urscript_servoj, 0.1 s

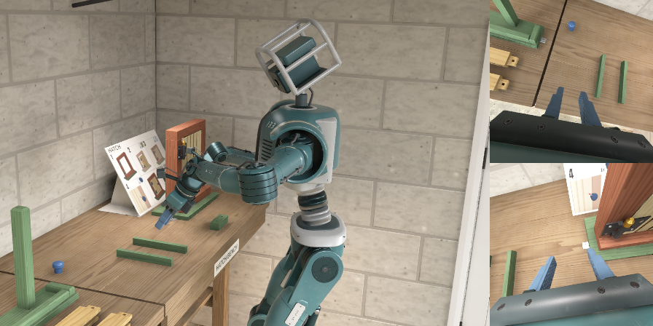R joints 14 48 -30 133 17 -91 -120, 432 -262 139, 61 -14 -78, -23 -97 -1, 60. L joints 89 74 -99 134 56 -60 54, 428 238 200, 53 -16 -84, -27 -96 1, 30. Torso joints 444. Base. Camera 163 1819 804, 2 -97 -25, -100 -3 4
servoj([0.2429, 0.8395, -0.5300, 2.3198, 0.2974, -1.5812, -2.0905]) # right
rq_move(117) # right
servoj([1.5478, 1.2855, -1.7300, 2.3405, 0.9813, -1.0525, 0.9493]) # left
rq_move(186) # left
set_torso([0.444])
set_base([0.000, 0.000, 0.0000])

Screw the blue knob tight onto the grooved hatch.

servoj([0.2425, 0.8399, -0.5296, 2.3193, 0.2977, -1.5797, -2.0907]) # right
servoj([1.5477, 1.2841, -1.7301, 2.3393, 0.9817, -1.0529, 0.9493]) # left
set_base([0.011, 0.033, 0.0677])
